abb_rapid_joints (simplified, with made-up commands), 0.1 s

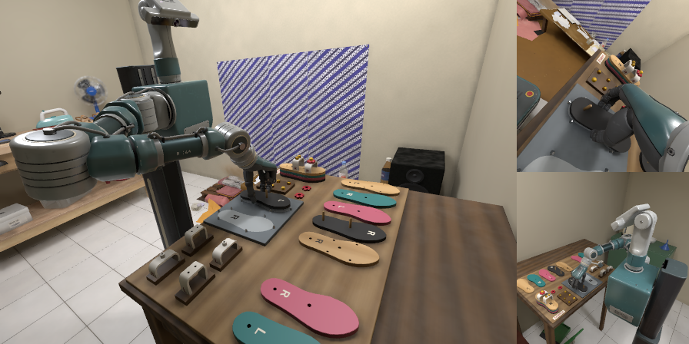R joints 85 63 -96 129 92 -47 -23, 383 -70 42, 6 0 -100, 10 99 1, 46, tips 15 12 125, 24 73 125, 6 74 126, -10 43 56, -22 42 51. Torso joints 632. Base. Camera 698 -644 390, -44 81 -39, 89 45 -9
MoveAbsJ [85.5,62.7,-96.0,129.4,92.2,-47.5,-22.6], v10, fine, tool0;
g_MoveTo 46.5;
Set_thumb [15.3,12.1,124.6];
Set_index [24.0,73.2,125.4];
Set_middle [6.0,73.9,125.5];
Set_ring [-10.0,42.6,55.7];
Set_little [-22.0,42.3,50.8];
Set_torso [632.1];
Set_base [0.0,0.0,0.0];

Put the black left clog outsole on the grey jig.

MoveAbsJ [84.8,62.5,-96.3,129.2,91.3,-46.9,-22.6], v40, fine, tool0;
g_MoveTo 31.9;
Set_thumb [15.5,31.3,122.3];
Set_index [23.4,66.4,124.3];
Set_middle [6.2,62.6,122.2];
Set_ring [-10.1,42.8,55.4];
Set_little [-21.7,42.3,50.8];
Set_base [-0.1,0.0,0.0];
